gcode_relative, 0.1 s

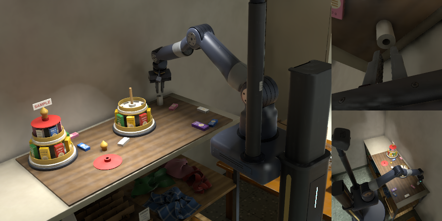R 758 1 88, 29 -11 -95, 37 93 1, 15. Base. Camera -925 1080 890, 76 -50 -42, -57 -82 -6

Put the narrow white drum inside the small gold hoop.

G91 G1 X-0.4 Y0.5 Z-0.5 A0.0 B0.0 C0.0 S48.0
